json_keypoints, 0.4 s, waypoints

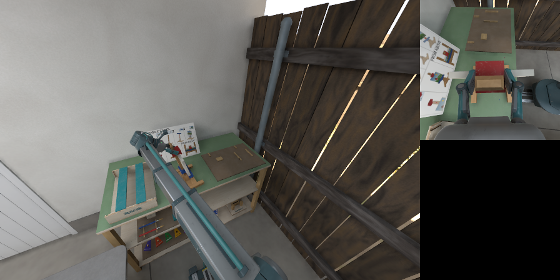R 783 31 303, 8 -77 -63, -99 -10 0, 55. Base. Camera 35 132 856, 75 -36 -55, -43 -90 0
{"arm": {"points": [773.2, 123.5, 379.4, 820.2, 35.0, 303.4, 745.4, 27.2, 303.5]}, "base": [0.0, 0.0, 0.000]}

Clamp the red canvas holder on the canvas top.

{"arm": {"points": [773.3, 123.2, 378.6, 830.6, 35.9, 302.4, 735.0, 26.0, 302.6]}}
